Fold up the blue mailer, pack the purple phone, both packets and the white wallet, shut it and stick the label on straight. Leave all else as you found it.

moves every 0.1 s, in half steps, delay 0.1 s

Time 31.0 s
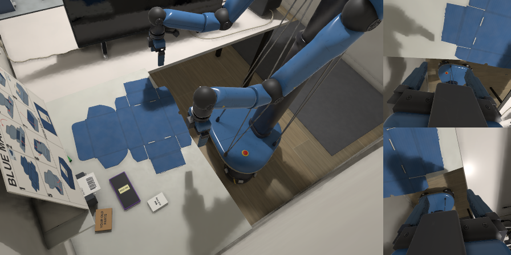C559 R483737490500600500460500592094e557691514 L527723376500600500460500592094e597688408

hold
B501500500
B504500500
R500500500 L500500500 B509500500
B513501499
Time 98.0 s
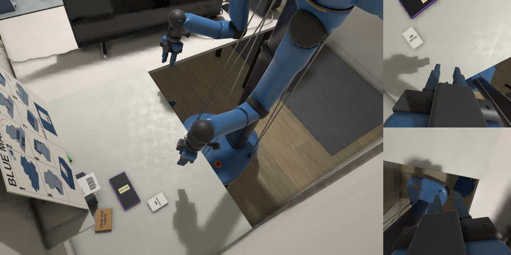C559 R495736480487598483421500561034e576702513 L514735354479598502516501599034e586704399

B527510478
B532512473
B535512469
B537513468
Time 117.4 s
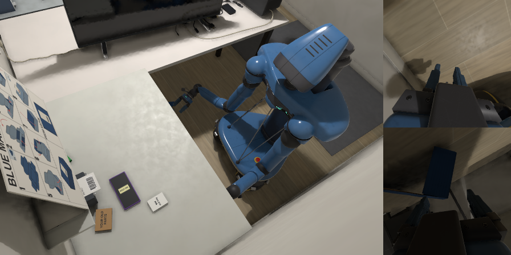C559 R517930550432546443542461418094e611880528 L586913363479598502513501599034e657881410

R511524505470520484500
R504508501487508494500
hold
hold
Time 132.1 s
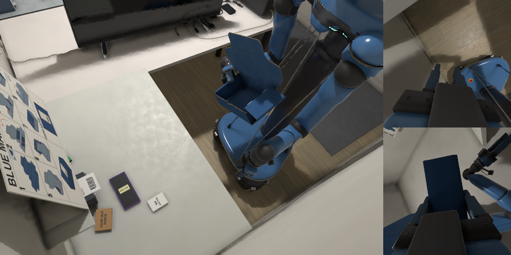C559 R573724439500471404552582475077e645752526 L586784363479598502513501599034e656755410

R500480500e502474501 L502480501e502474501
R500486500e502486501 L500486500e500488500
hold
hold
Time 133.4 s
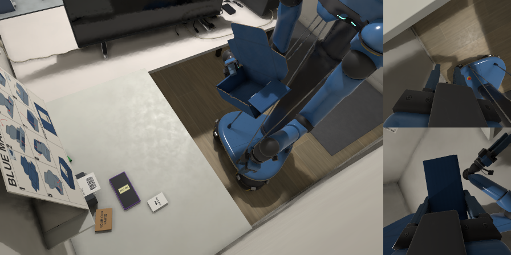C559 R573712439500471404552582475077e646740526 L586772363479598502513501599034e657742410

R500456500e500460500 L500458500e498460499
R500460500e500460500 L500460500e500460500
R500460500e500460500 L502460501e500460500
R502458501e500460500 L502458501e500460500
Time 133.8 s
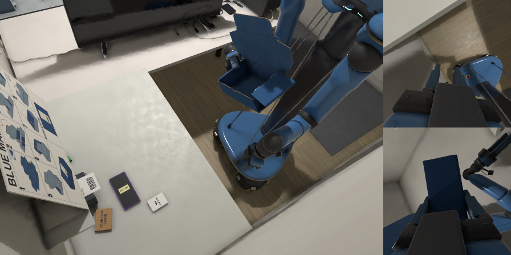C559 R572702439500471404552582475077e645731526 L586762363479598502513501599034e656733410

R502460501e502460501 L500460500e500460500
R500460500e500460500 L500460500e500460500
R500458500e500460500 L500460500e500460500
R500458500e500460500 L500460500e500460500
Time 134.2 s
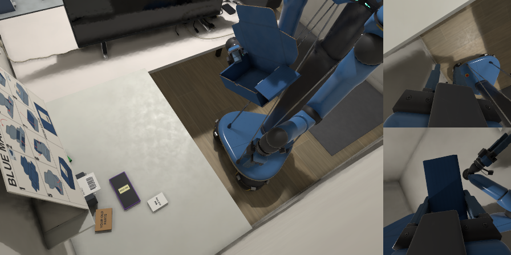C559 R573693439500471404552582475077e645722526 L586753363479598502513501599034e656724410

R500460500e500460500 L500460500e500460500
R500460500e500460500 L500460500e500460500
R500460500e500460500 L500460500e500460500
R500460500e500460500 L500460500e500460500
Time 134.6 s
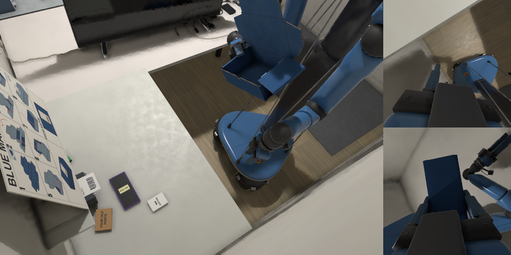C559 R573686439500471404552582475077e645713526 L586746363479598502513501599034e656715410

R500458500e500460500 L500460500e500460500
R500462500e502460501 L500464500e502460501
R500474500e502460501 L500474500e503462502
R502486501e502476501 L502486501e503476502
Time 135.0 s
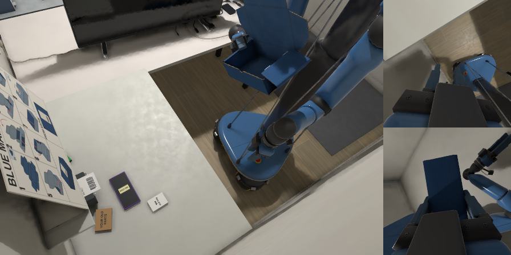C559 R572676439500471404552582475077e645704526 L586737363479598502513501599034e656707410

hold
hold
hold
hold
hold
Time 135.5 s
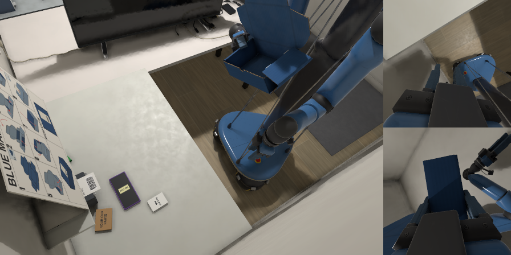C559 R573676439500471404552582475077e646701526 L586736363479598502513501599034e657704410

R477514491501510496500
R455530481503520492500
R444542479507524490500
R437550479510526490500
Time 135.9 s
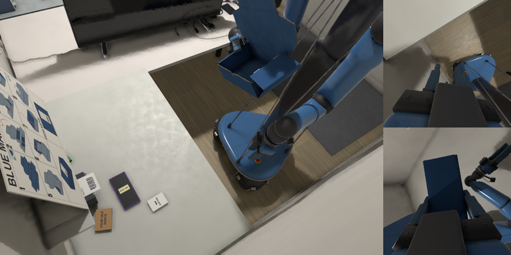C559 R566680436490472404553580471077e644701526 L586736363479598502513501599034e657704410

R433560478512530489500
R432568480514534490500
R430574486516536491500
R431578491518538491500
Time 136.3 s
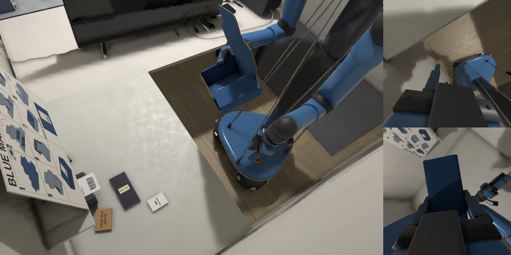C559 R551694432466483407551579467077e641702526 L586736363479598502513501599034e657704410

R435584496520540492500
R438586501522540496500
R444586510526540498500
R450584516527542499500
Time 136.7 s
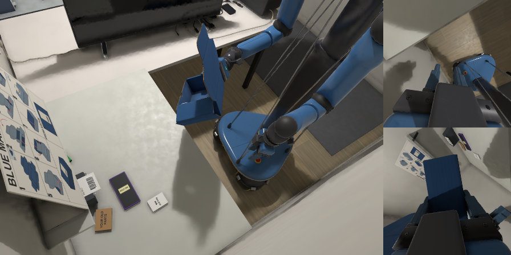C559 R537713431440499420545582465077e636703526 L586736363479598502513501599034e657704410

R458578522527542504500
R466570528525540505500
R473564532527538507500
R479554537528536509500
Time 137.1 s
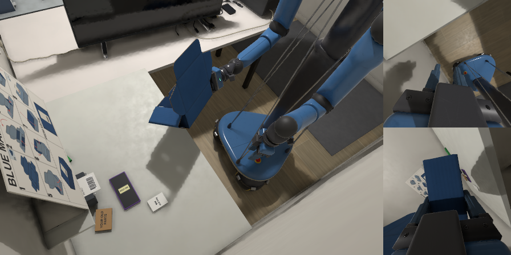C559 R528729436418511444533590470077e632704525 L586736363479598502513501599034e657704410

R487544540525534513500
R493534539524532514500
R499522536523530513500
R505514535521528515500
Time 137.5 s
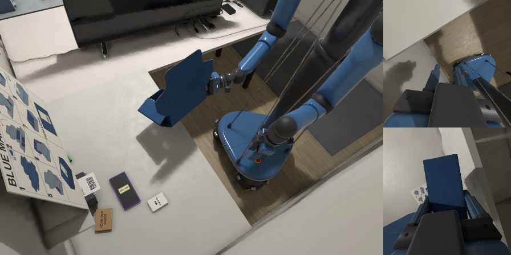C559 R526739445406512469518597483077e628704522 L586736363479598502513501599034e657704410

R506508533519526515500
R508504530517522514500
R512500525514518512500
R512496518509514511500
